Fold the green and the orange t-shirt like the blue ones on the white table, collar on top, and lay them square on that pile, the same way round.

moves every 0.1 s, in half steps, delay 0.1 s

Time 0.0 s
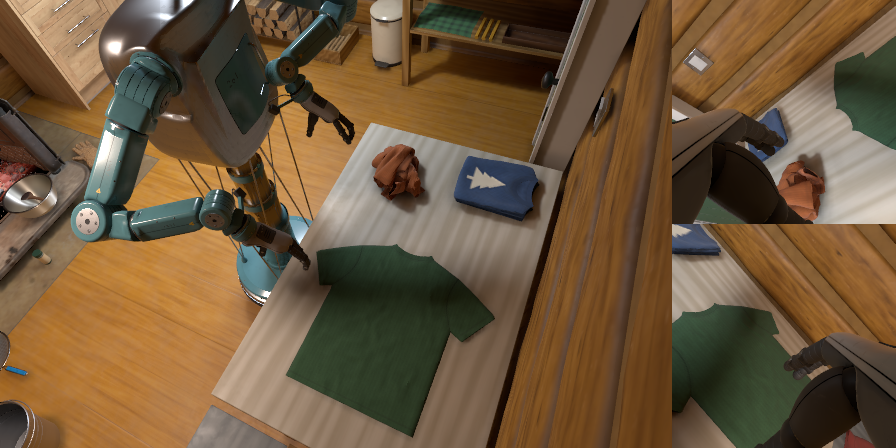C557 R444738382500600500596500471096t515488623i521606624m504606625e348695388 L472727471500600500404500529096t515512623i521394624m504394625e487669540

hold
B500500494
B500500479
B500500462
B500500452
B500500455
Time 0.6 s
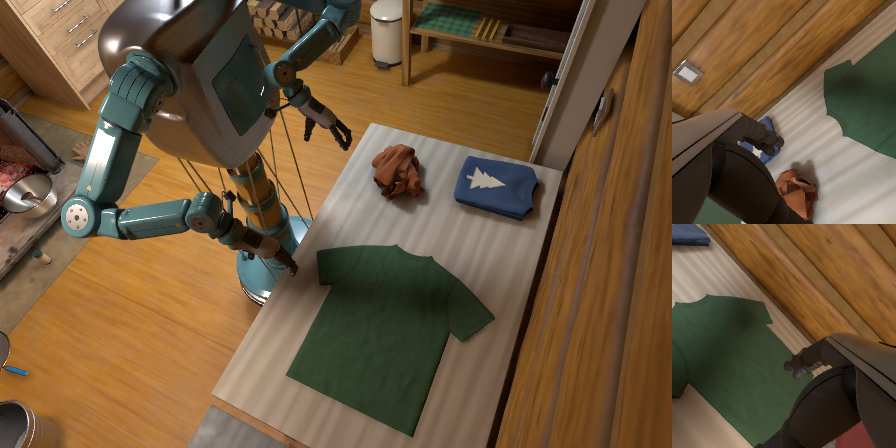C557 R434738378500600500593500463096t515488623i521606624m504606625e341695391 L469727464500600500407500537096t515512623i521394624m504394625e489669534

B500500468
B500499487
B500494499
B501485502
B502474501
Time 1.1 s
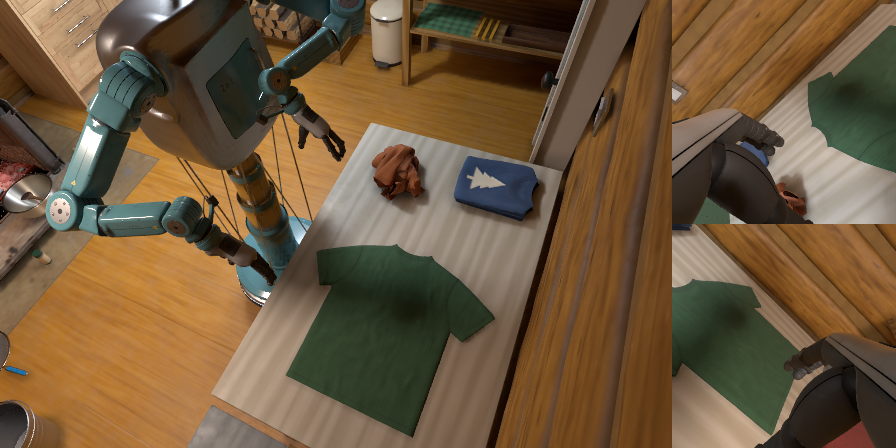C557 R424738374500600500590500456096t515488623i521606624m504606625e330695395 L466727458500600500410500544096t515512623i521394624m504394625e491669523

B502463500
B502454500
B502448500
B503442500
B503438500
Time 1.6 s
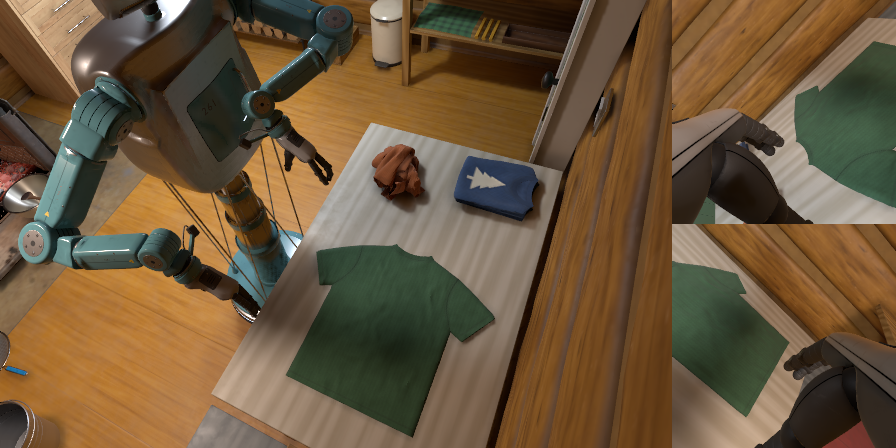C557 R414738352500600500590500456096t515488623i521606624m504606625e322695376 L456727435500600500410500544096t515512623i521394624m504394625e483669504

B503435500
B503434500
B503435501
B503438501
B503442500
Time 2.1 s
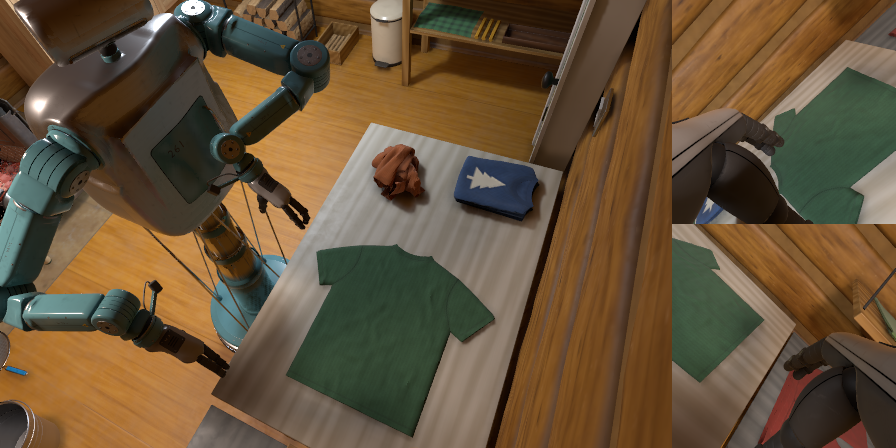C557 R400738319500600500590500457096t515488623i521606624m504606625e308695342 L442727402500600500410500543096t515512623i521394624m504394625e469669471

B503447500
B502454500
B502462500
B502472500
B501482500
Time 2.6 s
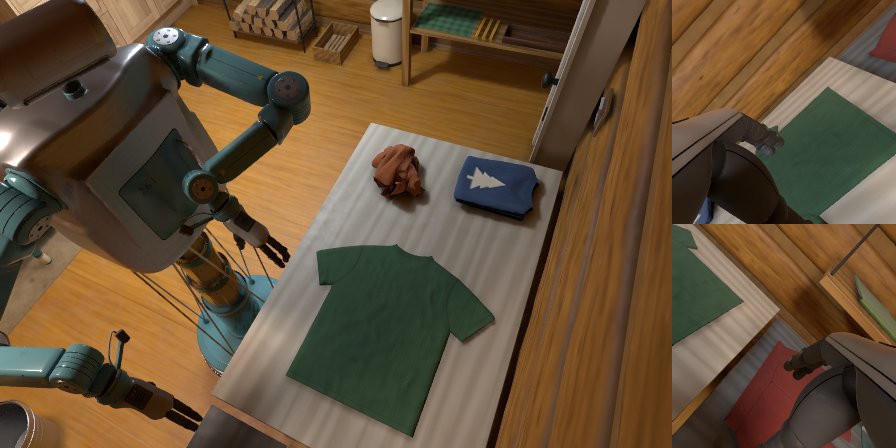C557 R390738294500600500590500457096t515488623i521606624m504606625e297695317 L432727378500600500410500543096t515512623i521394624m504394625e458669445

B500492500
hold
hold
hold
hold
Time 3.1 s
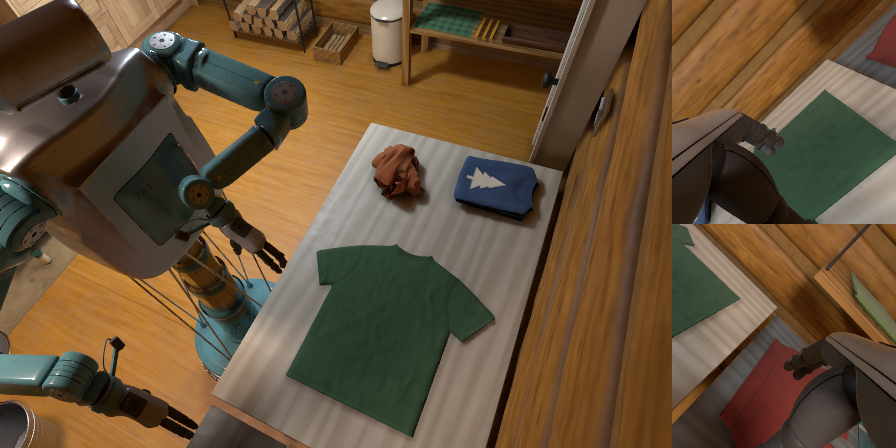C557 R389738292500600500590500457096t515488623i521606624m504606625e295695312 L431727376500600500410500543096t515512623i521394624m504394625e456669441

hold
hold
hold
R500502500 L500502500
R500510500e501514502 L500510500e496540507
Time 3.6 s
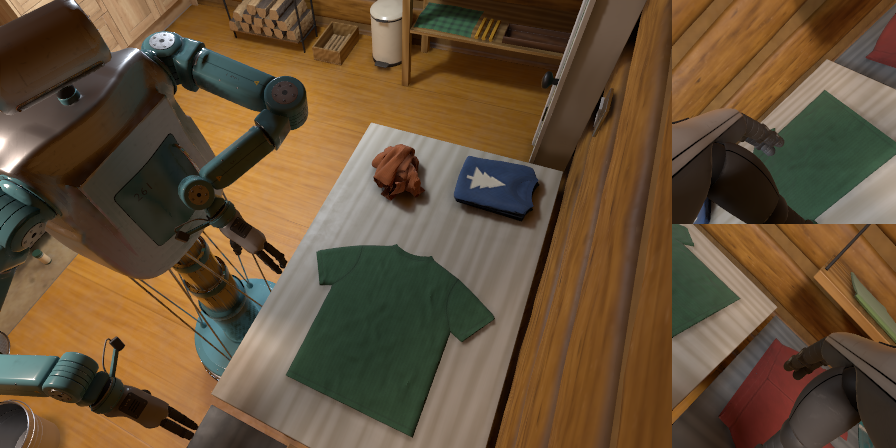C557 R389738292500600500590500457096t515488623i521606624m504606625e295695312 L431727375500600500410500543096t515512623i521394624m504394625e456669441

R500524500e501530504 L500524500e493576513
R500538500e501542504 L500538500e490596514
R500548500e501548504 L500548500e487600511
R500554500e502552507 L500556500e485602511
R500552500e503550505 L500552500e486592509
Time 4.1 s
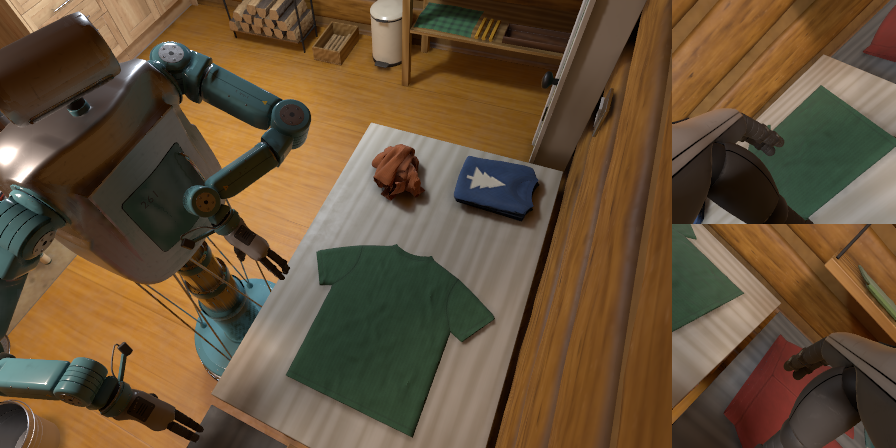C557 R389746292500600500590500457096t515488623i521606624m504606625e295703313 L431735375500600500410500543096t515512623i521394624m504394625e454687444

R500546500e501546502 L500546500e488580505
R500542500e501546502 L500542500e491574504
R500544500e501546502 L500544500e489574503
R500544500e501546502 L500544498e489574502
R500544500e501546502 L500544500e487574501
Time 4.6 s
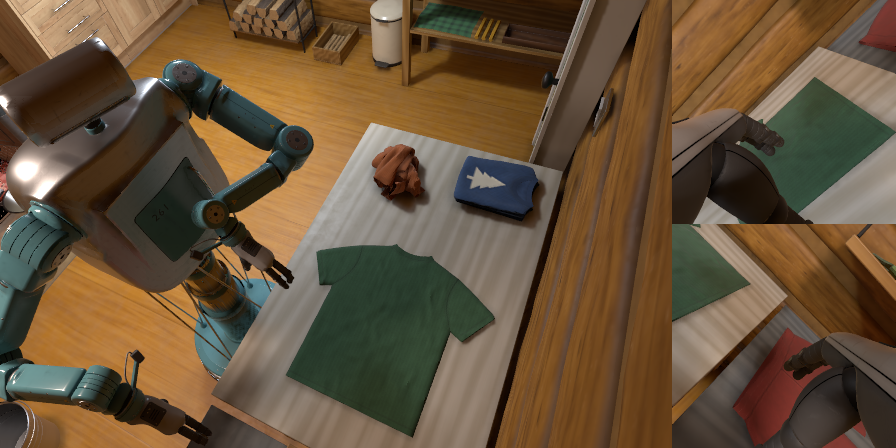C557 R389758292500600500590500457096t515488623i521606624m504606625e296715315 L431747375500600500410500543096t515512623i521394624m504394625e451709445

R500542500e501546502 L500542500e487574501
R500542500e501546502 L500542500e484576500
R500542500e501546502 L498542500e482578500
R500536500e501544502 L500536500e493562496
R500524500e502538500 L500526500e506538491
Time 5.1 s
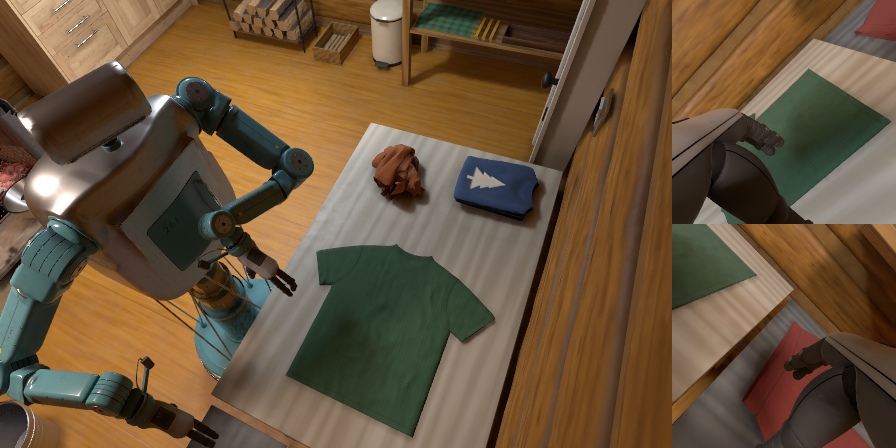C557 R389771292500600500590500457096t515488623i521606624m504606625e296727315 L431760375500600500410500543096t515512623i521394624m504394625e447729445

R500512500e501522502 Le508512494
hold
hold
hold
hold
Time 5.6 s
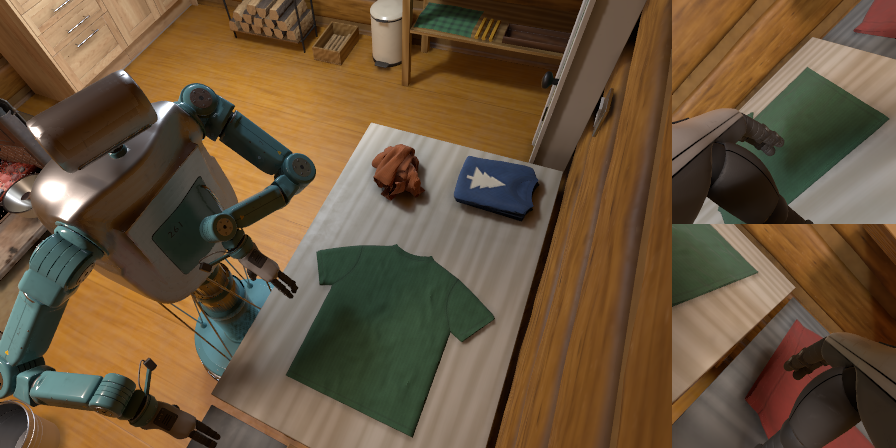C557 R389773292500600500590500457096t515488623i521606624m504606625e296732316 L431762375500600500410500543096t515512623i521394624m504394625e448734444

R500500500
R505500503t500505501i500495501m500495500 L503502505t500495501i500505501m500505500
R518500511t500510501i500490501m500489500 L511502513t500490501i500510501m500511500
R537502519t500511501i500487501m500488500 L523504526t500489501i500513501m500512500
R553502529t500513500i500488500m500488500 L532508539t500487500i500512500m500512500
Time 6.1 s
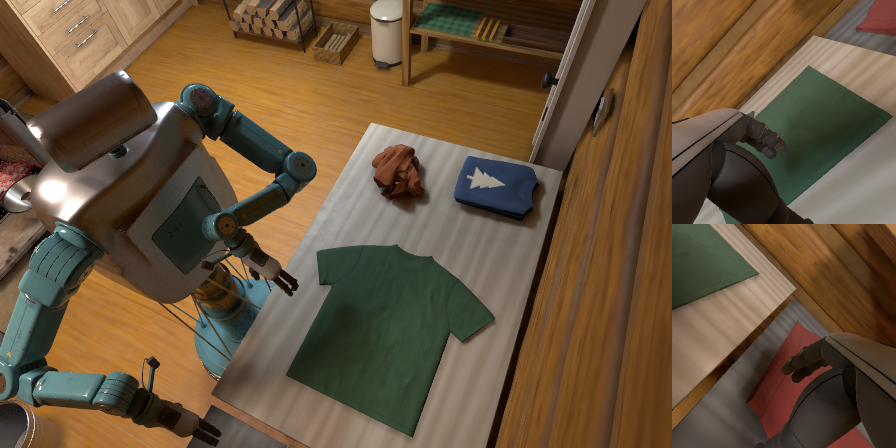C557 R391773293500600500590500457087t515496624i521597626m504598625e297733315 L432762377500600500410500543087t515504624i521403626m504402625e448734446

R565504538t500512500i500489500m500488500 L538512546t500488500i500511500m500512500
R570506542t500512500i500489500m500488500 L544516550t500488500i500511500m500512500
R572508542t500513500i500489500m500488500 L545520552t500487500i500511500m500512500e519490576
R570510542t500501500i500498500m500496500 L543524552t500499500i500502500m500504500e515488576
R568512543t500508499i500495499m500498499 L540528549t500492499i500505499m500502499
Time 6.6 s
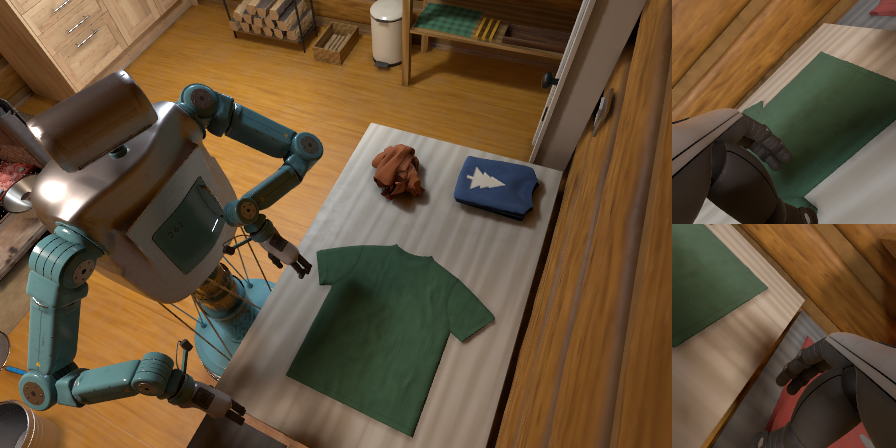C557 R409774303500600500590500456050t515514625i521579626m504580625e314741312 L443766390500600500410500544050t515486625i521421626m504420625e453733463

R564514542t500499500i500498500m500498500 L536530546t500501500i500502500m500502500
R560516541t500504500i500495500m500495500 L532532545t500496500i500505500m500505500
R554520540t500503500 L531534542t500497500
R550520539t501511499i500493499 L527538540t500489499i500507499
R548522538t500501500i500499500 L524538537t500499500i500501500
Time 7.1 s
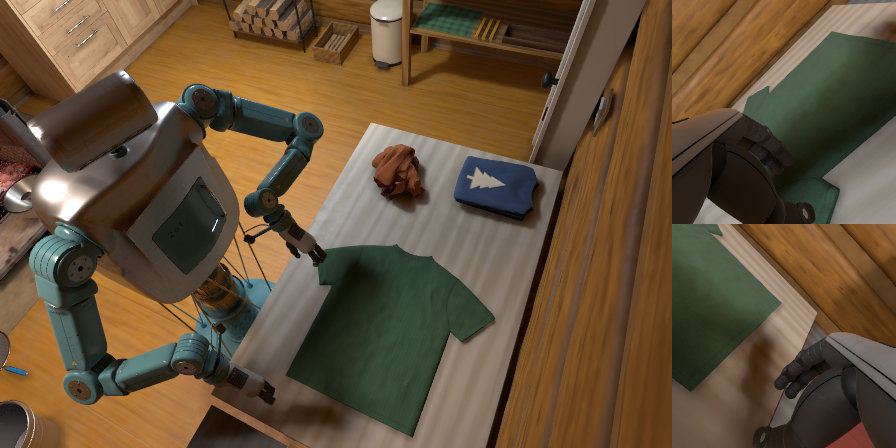C557 R425779314500600500590500457042t515518624i521574625m504575625e332750316 L452775402500600500410500543042t515482624i521425625m504425625e453731481

R544524539t500505499i500496499m500497499 L521540534t500495499i500504499m500503499
R540524538t499497500i500502500m500499500 L517542531t500503500i500498500m500501500e491494537
R537530536 L514546528e491496531
R533542535t500497501 L514552526i500497501m500499501e487500528
R529550534 L511556523e486506523
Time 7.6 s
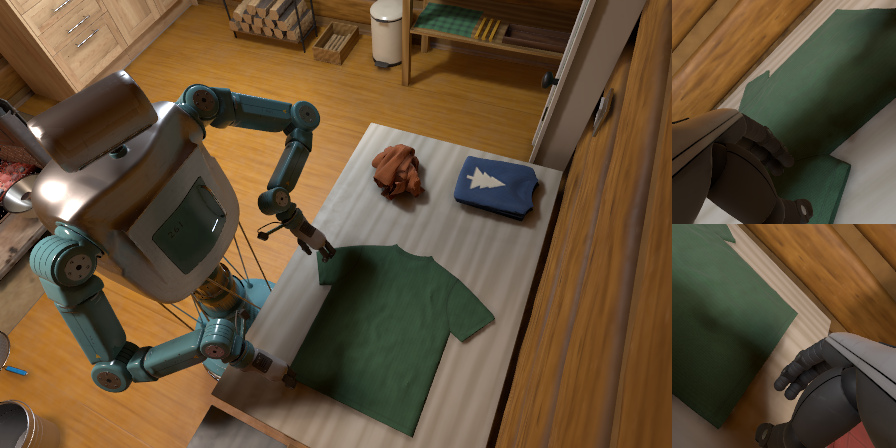C557 R435785323500600500590500457038t515521624i521573625m504574625e343755324 L456785409500600500410500543038t515479624i521427625m504426625e450730492

R524554528 L507554520e486508517
R519552523 L506548516e489508512
R512542517 L505538512
R507528512 L504526507
R503512505
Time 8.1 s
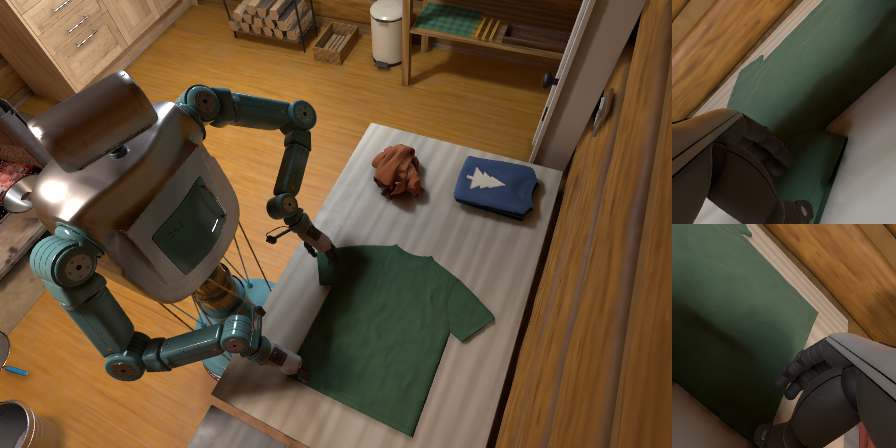C557 R441798331500600500590500457040t515519625i521574625m504574625e347758331 L459798414500600500410500544040t515481624i521426626m504426626e447732496

hold
hold
R500508500 L500506500
R500516500 L502514500500498500500
R500520500 L502518500
R500518500 L502514500
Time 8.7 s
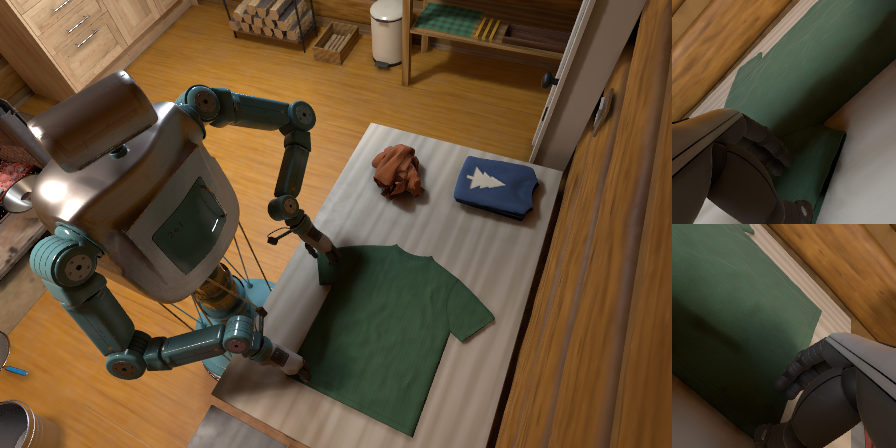C557 R441801331500600500590500457040t515519625i521574625m504574625e347759332 L459801415500600500410500543040t515481624i521426626m504426626e446733496

R500512500 L502508500
L500504500
hold
hold
hold
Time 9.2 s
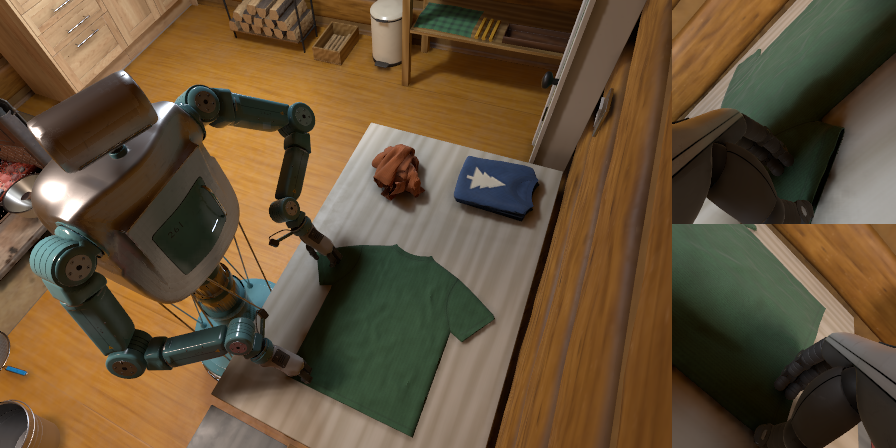C557 R441803331500600500590500457040t515519625i521574625m504574625e346759332 L459803415500600500410500543040t515481624i521426626m504426626e446734496

hold
R500504500 L500504500
R500506500 L500506500
R500506500 L500508500
R500506500 L500506500
R500508500 L500506500
R500508500 L500506500
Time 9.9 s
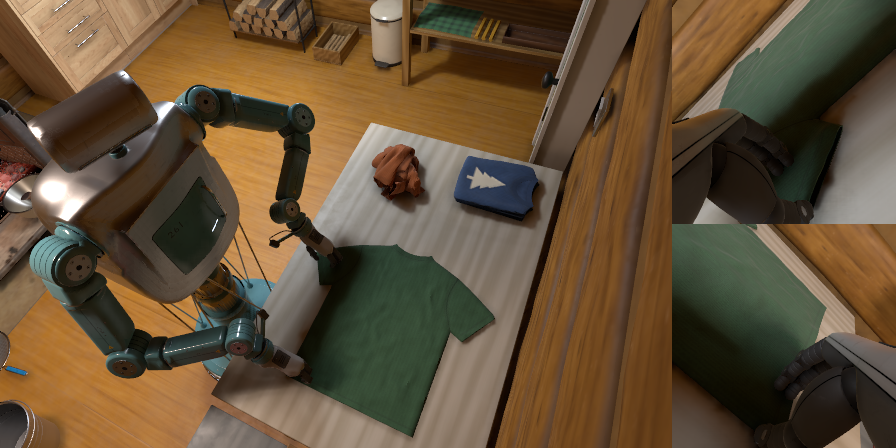C557 R441804331500600500590500457039t515519625i521574625m504574625e346759332 L459804415500600500410500543040t515481624i521426626m504426626e445734495

Ri500501501m500501501 L500508500
Ri500502501m500502501 L500508500
Lt500500501
hold
Ri500503501m500502501
Rm500503501
Lm500499500
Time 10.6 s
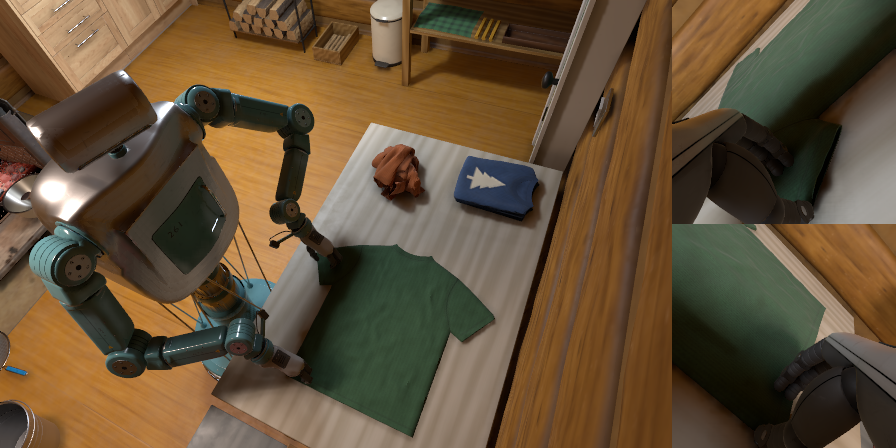C557 R441804331501600500590499457040t515519625i521573626m504574625e346759333 L459804415500600500410500543040t515481625i521426626m504426625e445734495

Ri501503500
Ri501504500
Rt500505500i500495500m500497500 Lt500495500i500504500m500504500
Rt500506500i500495500m500495500 Lt500494500i500506500m500505500
Rt500506500i500494500 L500506500m500505500
Rt500505500i500494500m500495500 Lt500494500i500506500m500505500
Rt500505500i500494500m500495500 Lt501494500i500506500m500505500
Rt500505500i500494500m500495500 Lt501494500i500506500m500505500
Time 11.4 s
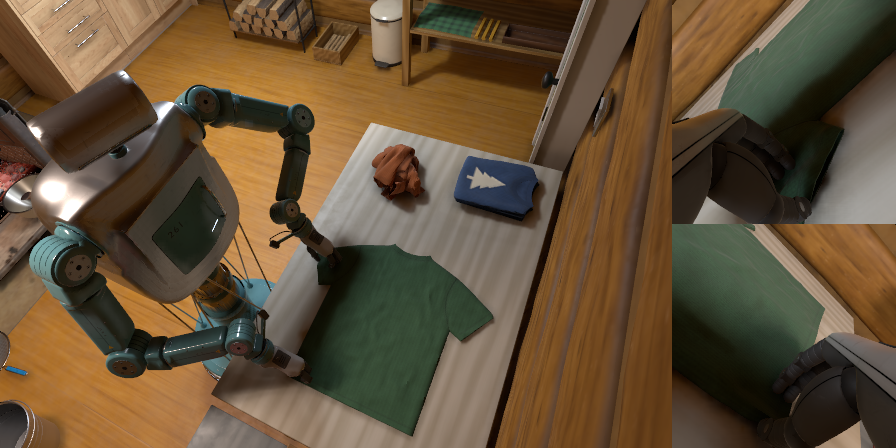C557 R442804331501600500590499457028t515526625i521569626m504569625e346759333 L459804414500600500410500543030t514476625i521431626m504431625e445734495

Rt500505500i500493500m500495500 L500506502t501494499i500507499m500505500
Rt500505499i500493499m500495500 Lt500494499i500507499m500505500
Rt500505499i500493499m500495500 Lt500494500i500506500m500505500
Rt500504500i500493500m500495500 Li500505500m500505500
Ri500495500m500496500 Lt500496500i500505500m500505500
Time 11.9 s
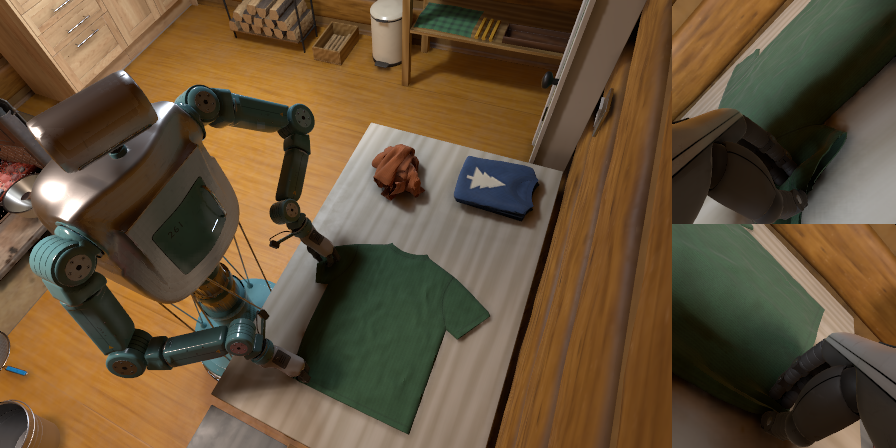C557 R442804331501600500590499457013t516533624i521560625m504561625e346759333 L459804414500600500410500543014t515469624i521440625m504439625e445734495

Rt499503500i500494500m500496500 Lt500494500i500506500m500505500
Rt499505500i500493499m500495500 Lt500494500i500506500m500505500
Ri500493499m500495500 Lt501494500i500507499m500505500
Rt500506499i500498499m500495500 Lt501493500i500507499m500505500
R498508501t500502499m500495500 Lt501497499i500506498m500506499
